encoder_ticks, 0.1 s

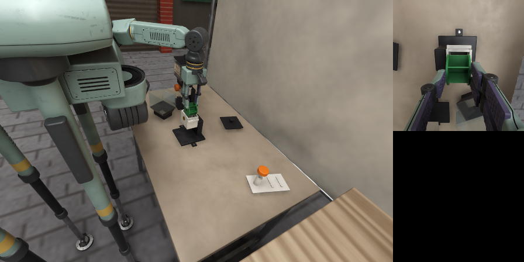R joints -95 106 67 136 62 94 44, 504 110 200, 0 0 -100, -100 -1 0, 39. Torso joints 612. Base. Camera 187 -481 608, 40 65 -65, 89 -44 10
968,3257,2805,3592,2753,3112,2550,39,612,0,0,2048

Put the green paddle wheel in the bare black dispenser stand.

969,3245,2834,3608,2782,3096,2545,32,612,0,0,2048
